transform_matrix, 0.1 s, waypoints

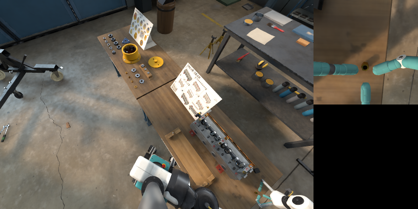R 236 -680 19, 1 0 -100, -85 -53 -1, 25, tips 0 -19 168, 16 9 167, -16 9 167. Base. Camera 83 16 1019, 39 21 -89, 46 -89 -1
matrix: 0.528 -0.849 0.006 0.236 -0.849 -0.528 0.005 -0.680 -0.001 -0.007 -1.000 0.019; gripper: 0.025; thumb: 0.000 -0.019 0.168; index: 0.016 0.009 0.167; middle: -0.016 0.009 0.167
base: 0.000 0.000 0.000

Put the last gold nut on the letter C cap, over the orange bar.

matrix: 0.317 -0.948 0.004 0.235 -0.948 -0.317 -0.006 -0.678 0.007 -0.002 -1.000 -0.018; gripper: 0.026; thumb: 0.000 -0.019 0.167; index: 0.017 0.009 0.167
base: 0.000 -0.001 0.001
